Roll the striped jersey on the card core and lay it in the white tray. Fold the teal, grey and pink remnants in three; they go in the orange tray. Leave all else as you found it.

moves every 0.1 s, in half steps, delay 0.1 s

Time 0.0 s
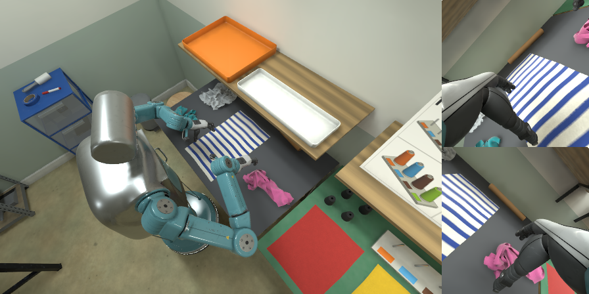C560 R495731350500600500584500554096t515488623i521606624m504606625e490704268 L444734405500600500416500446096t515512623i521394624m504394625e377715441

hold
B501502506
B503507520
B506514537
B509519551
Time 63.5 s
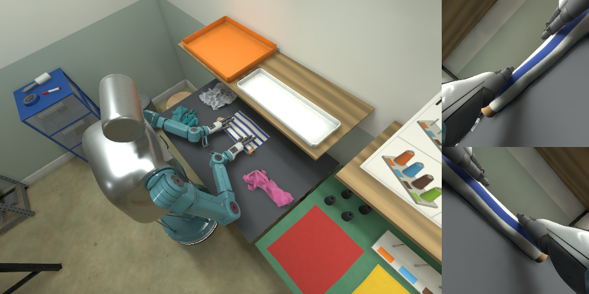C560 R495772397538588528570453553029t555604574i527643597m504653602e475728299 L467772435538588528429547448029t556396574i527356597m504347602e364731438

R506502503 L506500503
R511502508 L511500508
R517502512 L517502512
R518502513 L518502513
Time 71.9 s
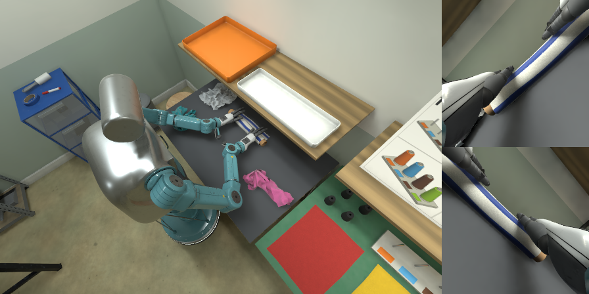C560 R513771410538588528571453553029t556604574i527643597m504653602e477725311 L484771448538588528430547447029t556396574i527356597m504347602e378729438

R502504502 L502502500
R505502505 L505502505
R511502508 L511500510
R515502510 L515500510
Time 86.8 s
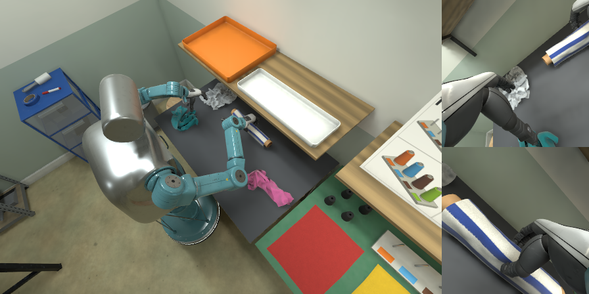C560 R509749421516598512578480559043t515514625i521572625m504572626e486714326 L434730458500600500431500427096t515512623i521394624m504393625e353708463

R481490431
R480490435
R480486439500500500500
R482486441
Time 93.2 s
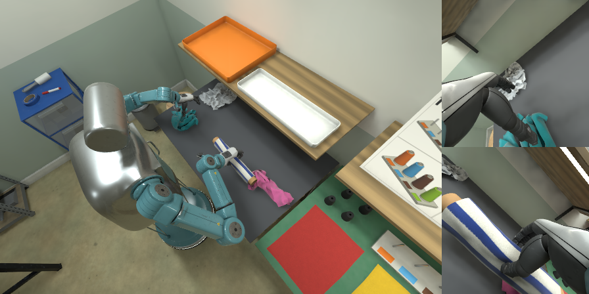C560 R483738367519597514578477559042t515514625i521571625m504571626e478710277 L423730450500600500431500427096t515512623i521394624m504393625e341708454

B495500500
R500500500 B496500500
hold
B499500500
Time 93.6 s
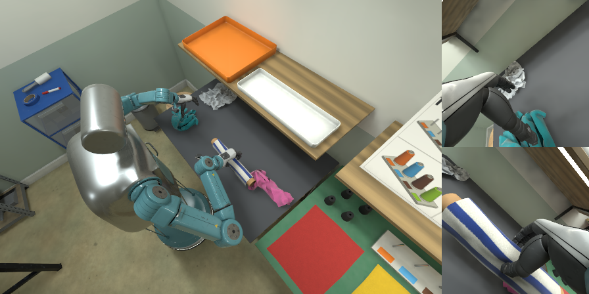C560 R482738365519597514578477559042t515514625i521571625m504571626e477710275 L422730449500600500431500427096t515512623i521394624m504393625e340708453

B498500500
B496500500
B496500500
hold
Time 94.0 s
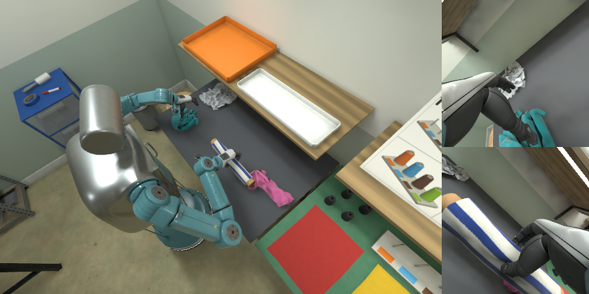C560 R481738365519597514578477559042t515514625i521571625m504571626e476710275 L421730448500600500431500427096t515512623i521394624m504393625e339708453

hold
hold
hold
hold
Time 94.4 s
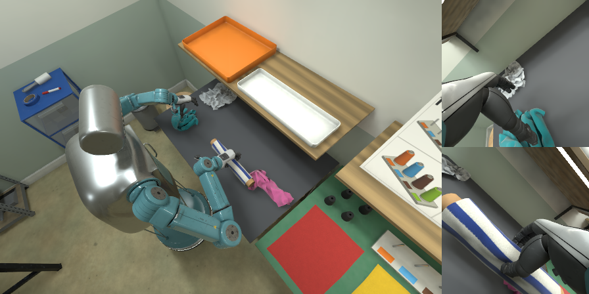C560 R481738365519597514578477559042t515514625i521571625m504571626e476710275 L421730448500600500431500427096t515512623i521394624m504393625e339708452

hold
hold
hold
hold
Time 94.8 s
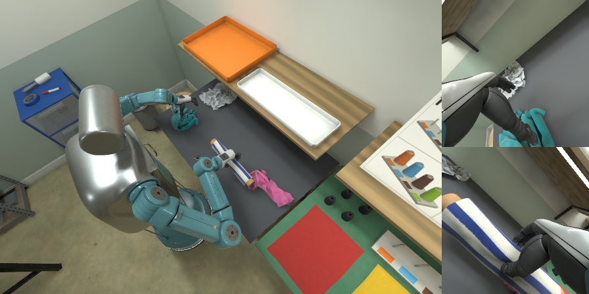C560 R481738365519597514578477559042t515514625i521571625m504571626e476710275 L421730448500600500431500427096t515512623i521394624m504393625e339708452

R504486501
R510470501
R518450502
R522436501
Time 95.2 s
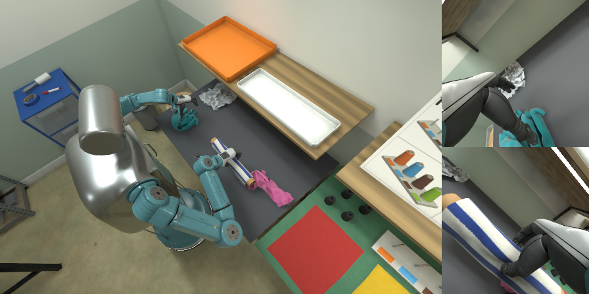C560 R483732365519597514578477559042t515514625i521571625m504571626e477708276 L421730448500600500431500427096t515512623i521394624m504393625e339708452

R524424501
R524416501
R524412501e530458520
R524412501e530456520
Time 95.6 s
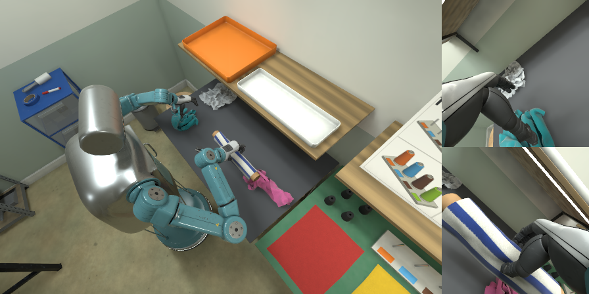C560 R488715365519597514578477559042t515514625i521571625m504572626e483701280 L421730448500600500431500427096t515512623i521394624m504393625e339708452

R524412499e527458522
R522414499502500498500e523460523
R520412499e521456525
R517412496e524442519
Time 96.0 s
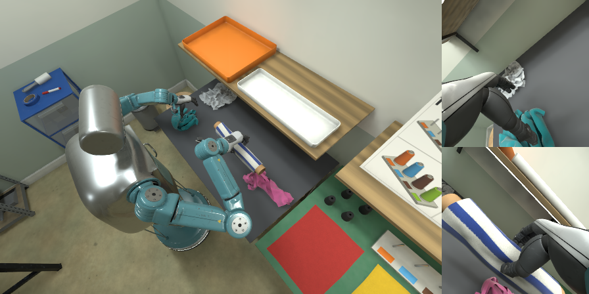C560 R493696365519597515577476558042t515514625i521571625m504572626e488692284 L421730448500600500431500427096t515512623i521394624m504393625e339708453

R515408496e526418505
R513408494e521402493
R513404492e514398488
R511406491500500498500e507408491
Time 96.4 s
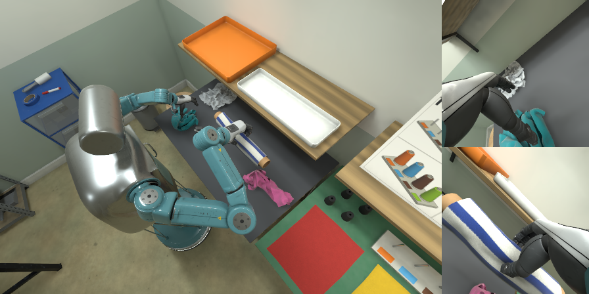C560 R496677364520597515577475558042t515514625i521571625m504572626e492673284 L421730448500600500431500427096t515512623i521394624m504393625e339708452

R513408494e503420496
R512412498e502436502
R516418502502500500500e497438506
R521422507e496446512
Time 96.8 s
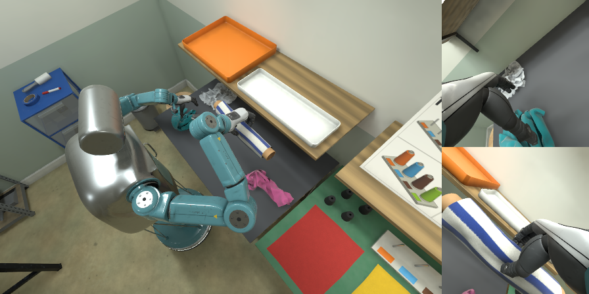C560 R499658363520597515577475558042t515514625i521571625m504572626e492658285 L421731448500600500431500427096t515512623i521394624m504393625e339708453

R538424517e497454526
R555432530e497460538
R565454539500500502500
R569476542498500502500
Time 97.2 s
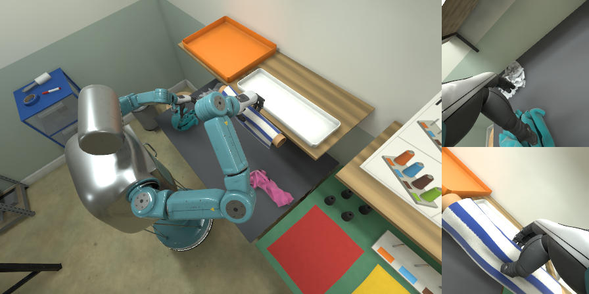C560 R509644369519597515578476558042t515514625i521571625m504572626e492649292 L421730448500600500431500427096t515512623i521394624m504393625e338708452

R571492544
R573498544500500500500
R575504544500500500500
R575506546500500500500
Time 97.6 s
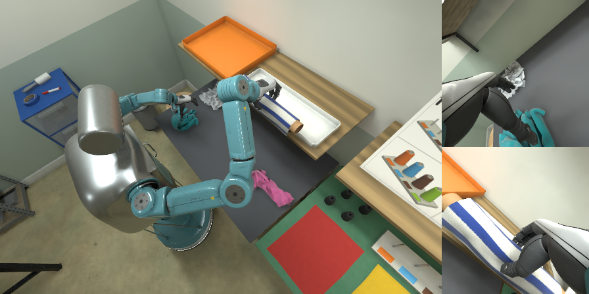C560 R524644378517598513578478559043t515514625i521571625m504572626e491648301 L421730448500600500431500427096t515512623i521394624m504393625e339708452

R573508546500500500500
R567508541500500500500
R554510533
R539508523
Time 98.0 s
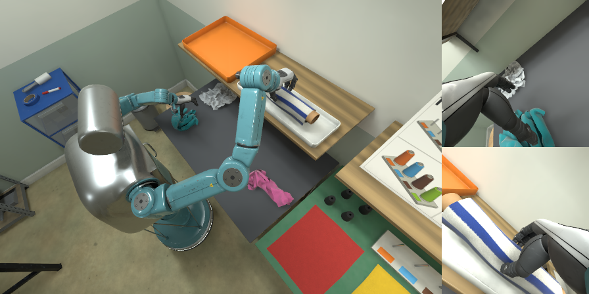C560 R538645387516598513578480559043t515514625i521571625m504572626e489646312 L421730448500600500431500427096t515512623i521394624m504393625e339708452

R522504513
hold
hold
hold
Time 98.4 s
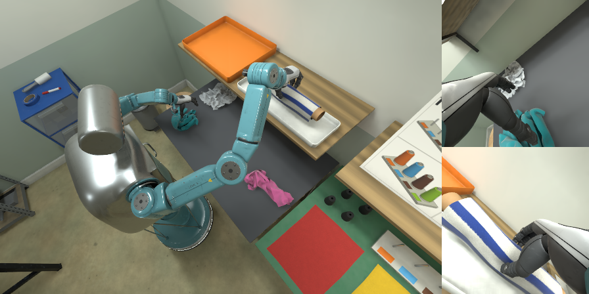C560 R541646389517598513578479559043t515514625i521571625m504572626e488645314 L421730448500600500431500427096t515512623i521394624m504393625e339708452

hold
hold
hold
hold
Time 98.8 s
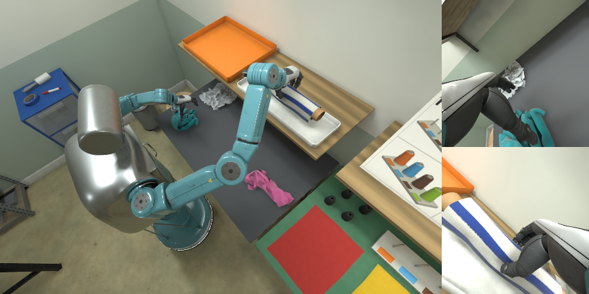C560 R541646389517598513578479559043t515514625i521571625m504572626e488645314 L421730448500600500431500427096t515512623i521394624m504393625e338708452

hold
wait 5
R500500500498500500500
hold
hold
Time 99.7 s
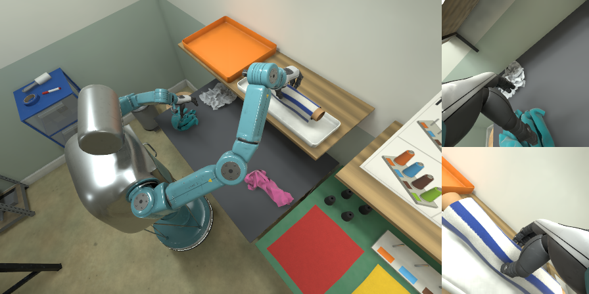C560 R541646389517598512578479559043t515514625i521571625m504572626e488645315 L421730448500600500431500427096t515512623i521394624m504393625e338708452

hold
hold
hold
hold
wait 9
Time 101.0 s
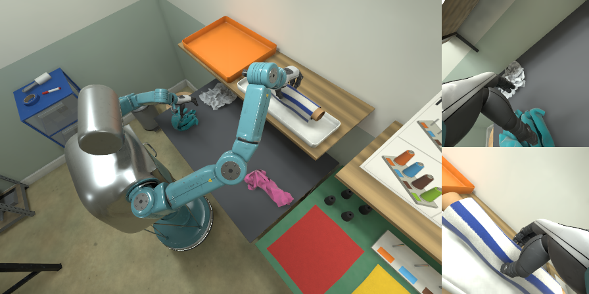C560 R541646389517598512578479559043t515514625i521571625m504571626e488645315 L421730448500600500431500427096t515512623i521394624m504393625e338708452

hold
R502502502
R503506504
R507512505
R509518505
R507522505
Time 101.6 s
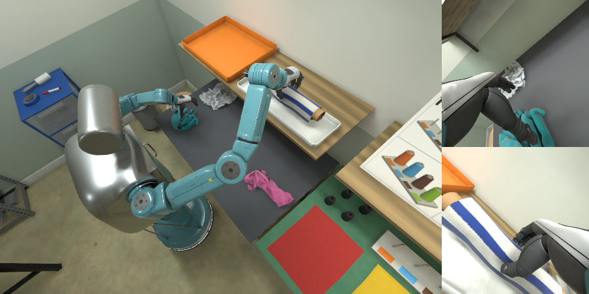C560 R542648390517598512578479559043t515514625i521571625m504571626e488646315 L421730448500600500431500427096t515512623i521394624m504393625e338708452

R505524505
R504524503
R500526500
R498524498500500502500
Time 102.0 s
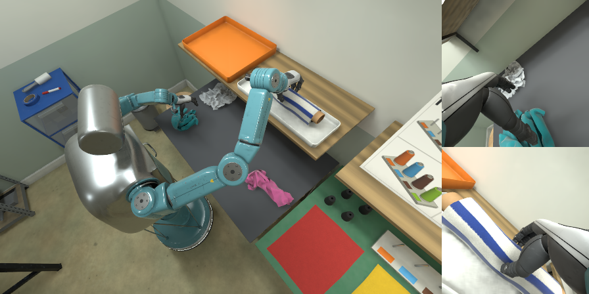C560 R543654391517598512578479559043t515514625i521571625m504571626e489650314 L421730448500600500431500427096t515512623i521394624m504393625e338708452

R498522498
R493518495
R489514492
R487508492
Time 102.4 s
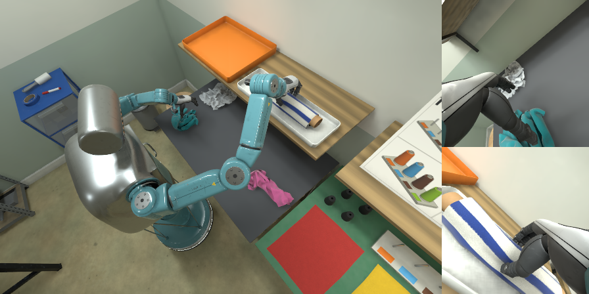C560 R541658390516598512578480559043t515514625i521571625m504571626e490653312 L421730448500600500431500427096t515512623i521394624m504393625e338708452

R491506493
R495502495
hold
hold
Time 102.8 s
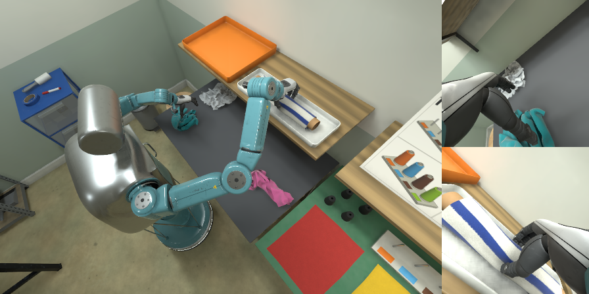C560 R540659389516598512578480559043t515514625i521571625m504572626e491654310 L421730448500600500431500427096t515512623i521394624m504393625e338708452

hold
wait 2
R500500500
R498504500
R498506500
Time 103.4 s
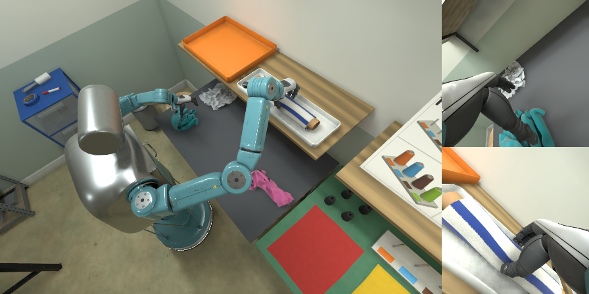C560 R540659389516598512578480559043t515514625i521571625m504571626e491654310 L421730448500600500431500427096t515512623i521394624m504393625e338708452

R498506498
R498506498
R498506498
R498506498
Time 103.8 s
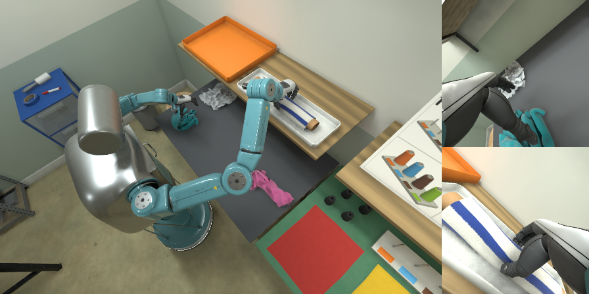C560 R540660388516598512578480559043t515514625i521571625m504572626e491655309 L421730448500600500431500427096t515512623i521394624m504393625e338708452

R498508498
R500500500
R502500500500500500500
hold
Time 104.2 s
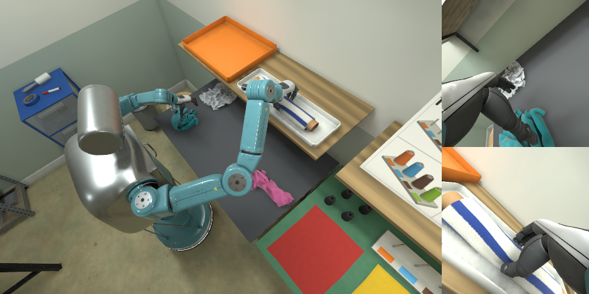C560 R539660388516598512578480559043t515514625i521572625m504572626e491655309 L421730448500600500431500427096t515512623i521394624m504393625e338708452

R500500500
hold
hold
hold
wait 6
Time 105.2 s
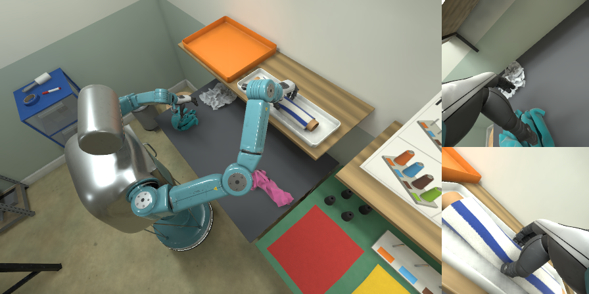C560 R539660388517598512578479559043t515514625i521572625m504572626e491656309 L421730448500600500431500427096t515512623i521394624m504393625e338708452

R502500500t501520497i499489498m500494498
Rt501509499i499500500m500503500
R500500500t500496500i500512500m500513500
Rt500491500i500516500m500516500
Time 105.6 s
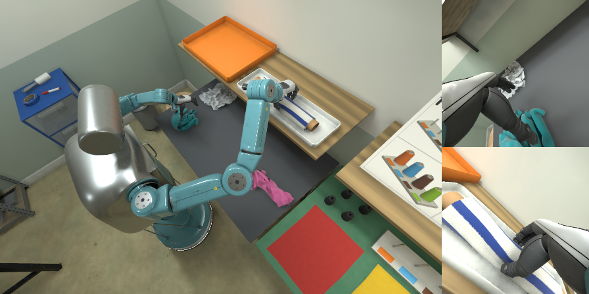C560 R540660388516598512578479559044t515515624i521574626m504574626e491655309 L421730448500600500431500427096t515512623i521394624m504393625e338708452

Rt500488500i500515499m500514499
Rt500493500i500507500m500506500
hold
hold
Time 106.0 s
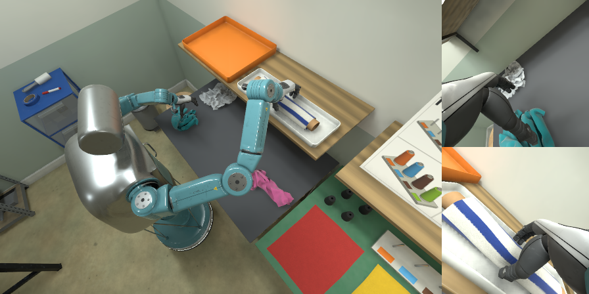C560 R540660388517598512578479559069t515505625i521589626m504589626e491656309 L421730448500600500431500427096t515512623i521394624m504393625e338708452

Ri500499500
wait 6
R498482500
R496464497
R491446495
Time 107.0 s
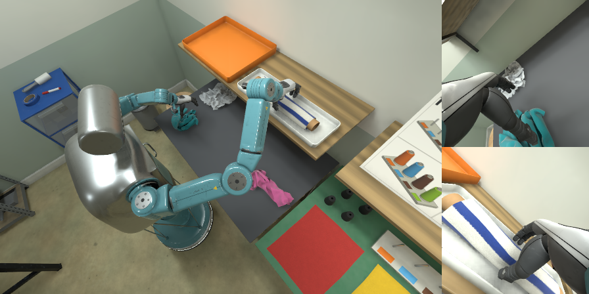C560 R539657388516598512578479559068t515505625i521588626m504589626e491653310 L421730448500600500431500427096t515512623i521394624m504393625e338708452

R481440489
R457446476
R435460461
R420480451
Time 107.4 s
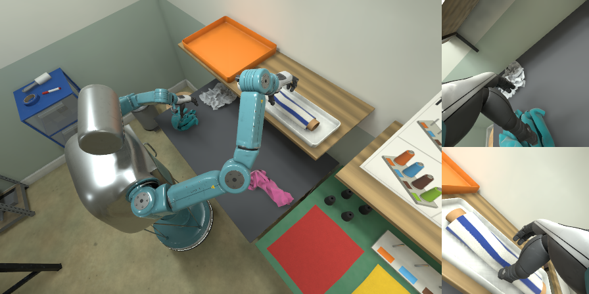C560 R531646383517598513578479559068t515505625i521588626m504589626e491649307 L421730448500600500431500427096t515512623i521394624m504393625e338708452

R412496448e507506444
R410506450
R410508452
R417510457e498492451
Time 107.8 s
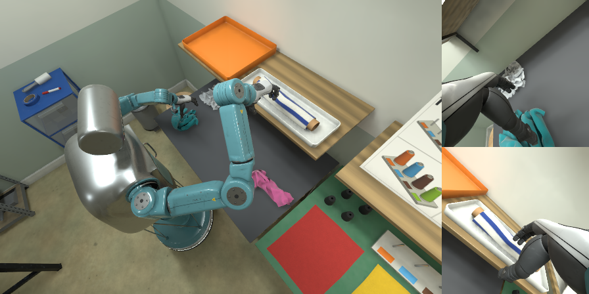C560 R512646372518598513578478559068t515505625i521588626m504588626e492651296 L421730448500600500431500427096t515512623i521394624m504393625e338708452

R428514464e496478451
R439532472497500504500e494488457
R448554479497500506500e499510466
R455578486495500507500e503530474
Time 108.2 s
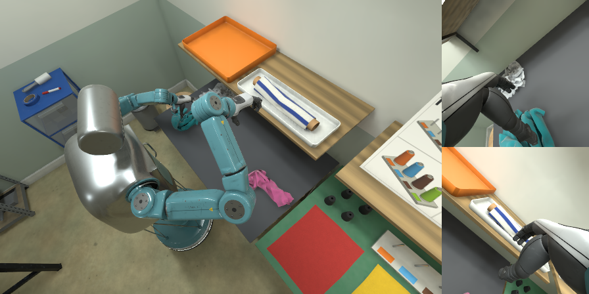C560 R499652366516598512578480559068t515505625i521588626m504588626e491650287 L421730448500600500431500427096t515512623i521394624m504393625e338708452

R459596490495500507500e505542480
R465604493495500507500e503542480
R469602494495500507500
R474600495495500507500
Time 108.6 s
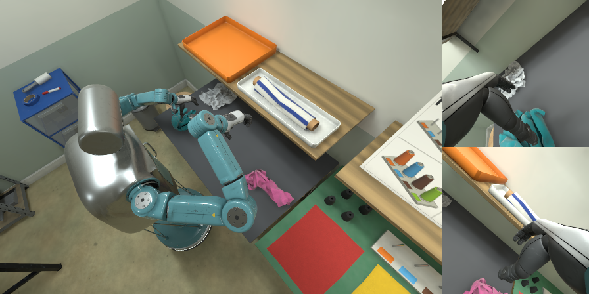C560 R491673363512599509579485559068t515505625i521588626m504588626e492658282 L421730448500600500431500427096t515512623i521394624m504393625e338708452

R478594497495500507500
R482592498495500507500
R482592498495500507500
R484594496495500507500
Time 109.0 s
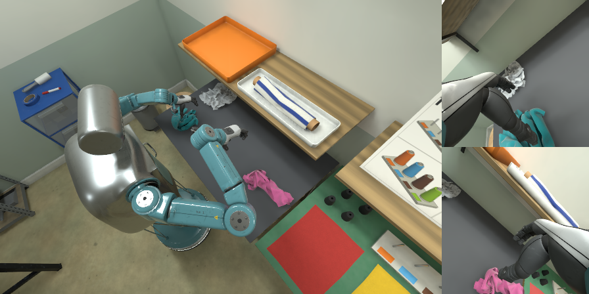C560 R487693363507600505580492560068t515505625i521588626m504588626e492668281 L421730448500600500431500427096t515512623i521394624m504393625e338708452

R486594498495500507500
R490588499495500507500e495534493
R494580501495500507500e497528492
R498562500
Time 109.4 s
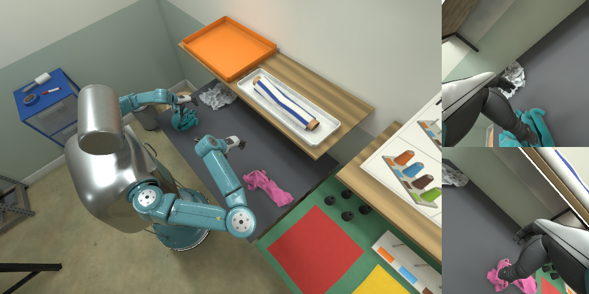C560 R484712362502600501580498560068t515505625i521588626m504588626e491675279 L421730448500600500431500427096t515512623i521394624m504393625e339708452

R498544500497500504500
R498524500
hold
hold
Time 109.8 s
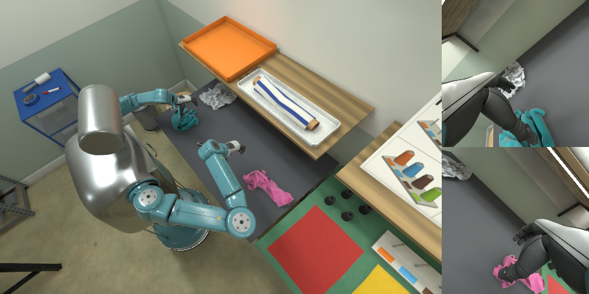C560 R484718362500600500580500560068t515505625i521588626m504588626e491678279 L421730448500600500431500427096t515512623i521394624m504393625e339708452

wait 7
B499502500
B493510500
B484522501
B476533501
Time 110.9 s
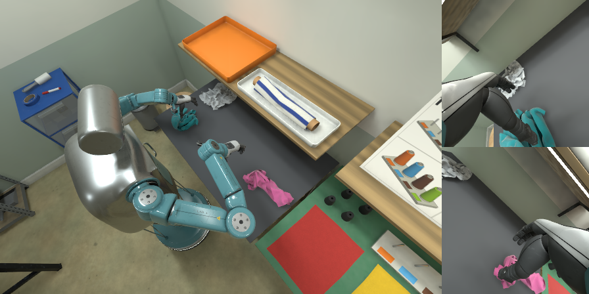C560 R482719363500600500580500560068t515505625i521588626m504588626e485678281 L418731449499600500431500427096t515512623i521394624m504393625e333708454

B470541501
B468545501
B469544501
B473538501
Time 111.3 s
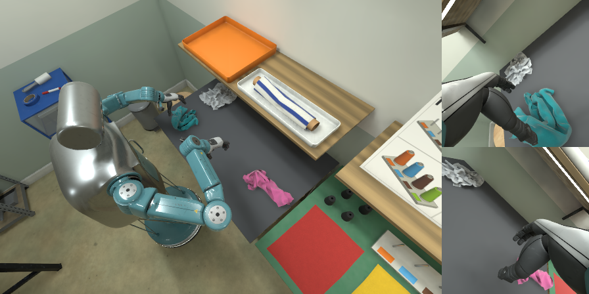C560 R459718370500600500580500560068t515505625i521588626m504588626e463678288 L395730456500600500432500427096t515512623i521394624m504393625e311708461

B479528501
R504502499 B488516500
hold
hold
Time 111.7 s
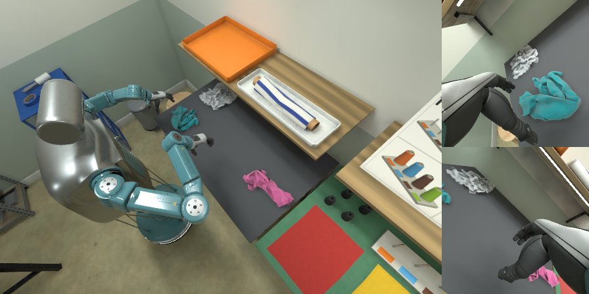C560 R446718375500600500580500560068t515505625i521588626m504588626e453678291 L382730460500600500432500427096t515512623i521394624m504393625e300708464

hold
hold
hold
hold
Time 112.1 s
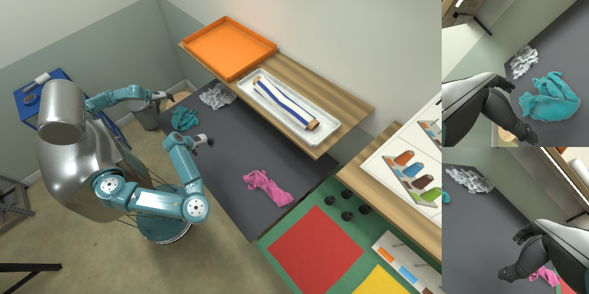C560 R447718374500600500580500560068t515505625i521588626m504588626e454678291 L383730460500600500432500427096t515512623i521394624m504393625e301708464

hold
hold
hold
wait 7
L499500504500506500500t500492502i500509502m500504500
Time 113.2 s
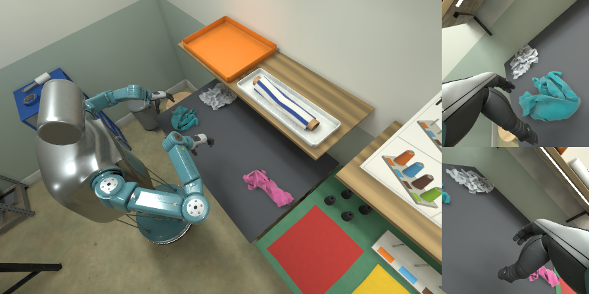C560 R447718374500600500580500560068t515505625i521588626m504588626e454678291 L383730460500600500432500427096t515512623i521394624m504393625e301708464

L499500510500512500500t500486502i500514502m500509500
L496502516500520500500t500484501i500516501m500511500
L495504520500526500500t500489500i500512500m500511500
L495510524500530500500t500491500i500511500m500512500
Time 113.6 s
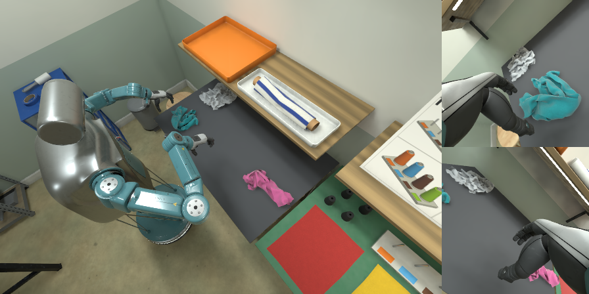C560 R447718374500600500580500560068t515505625i521588626m504588626e454678291 L382731462500600500422500437073t515496625i521411625m504405625e296705465

L495514526500532500500t500489500i500512500m500512500
L497516526500534500500t500488500i500511500m500512500
L497518524500534500500t500490500i500512500m500512500
L497520522500534498500t500491500i500505500m500512500
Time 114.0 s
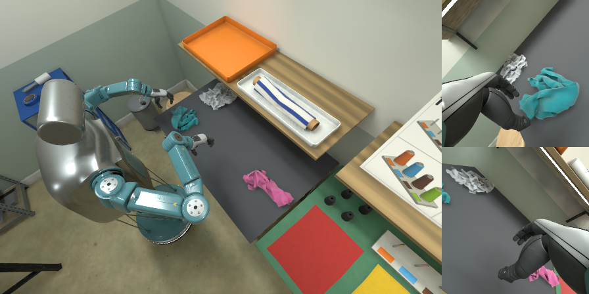C560 R447718374500600500580500560068t515505625i521588626m504588626e454678291 L381734468499600500409499458046t515484625i521425626m505420626e288700466

L495524522500534498500t500492500i500506500m500511500
L495526522500534500500t500496499i500505499m500502499
L497528522500536500500t500500499i500503500m500502500
L497530520498536500500t500498500i500502500m500501500
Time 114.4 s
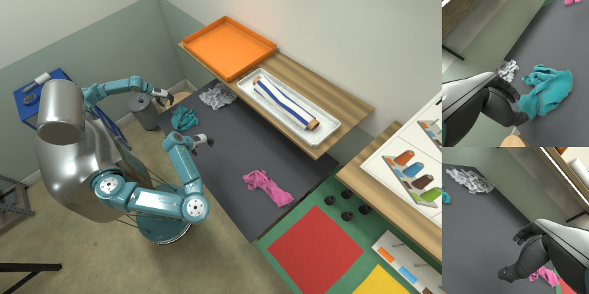C560 R447718374500600500580500560068t515505625i521588626m504588626e454678291 L380740472500600500402500482033t515477624i521431625m505427625e285696467

L497532520500534500500t501488498i500507499m500506499
L498538518500530498500t500499500i500499500m500502500
L498544514500528498500t500501500
L499540510500522500500
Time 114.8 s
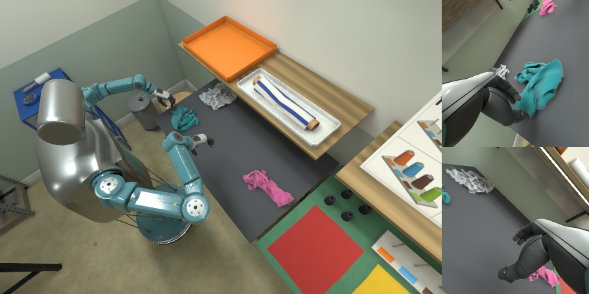C560 R447718374500600500580500560068t515505625i521588626m504588626e454678291 L380748476500600500400501505027t515474624i521432625m505431625e285697466

L499530508500516500500
L499516504
hold
hold
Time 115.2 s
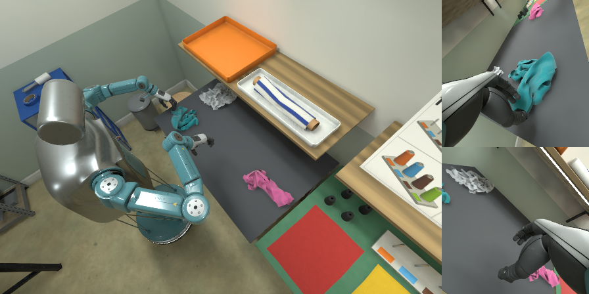C560 R447718374500600500580500560068t515505625i521588626m504588626e454678291 L380752477501600500401501512030t515475624i521431625m505431625e287699466

L500504500502496500500
L500506500502492500500
L500510498500484502500
L500514498500478502500
